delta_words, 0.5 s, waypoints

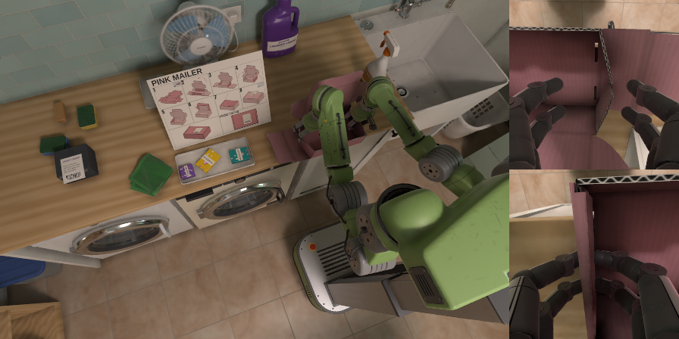R 433 1092 638, -3 100 7, -95 0 -32, 4, tips 19 -14 142, 18 5 140, -18 6 142, -18 -14 142. L 233 1028 557, -3 100 9, -95 0 -32, 71, tips 19 44 147, 18 -43 147, -18 -42 147, -18 43 147. Base. Camera 2021, 2 93 36, 100 -2 0

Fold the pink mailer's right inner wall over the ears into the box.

R right 1 down 3 tipaway 0 close 4t500509496i500479484m500479487r500515495 L left 1 up 6 tipnear 1 close 1t500499500i500500500m500500500r500500500 B500500500
